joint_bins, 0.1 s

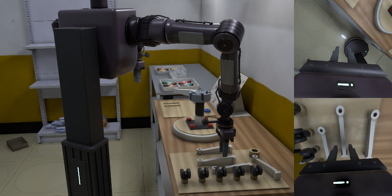R joints 72 93 -129 99 -33 -7 -28, 225 -501 73, 0 0 -100, 86 51 0, 35. L joints 101 23 -115 87 -70 11 -52, 519 104 279, 0 0 -100, -44 -90 0, 25. Torso joints 849. Base. Camera -927 -746 693, 84 46 -30, 47 -88 -3

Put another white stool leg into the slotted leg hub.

124 120 125 123 136 129 131 82 128 128 128 128 128 128 128 57 128 128 128 128
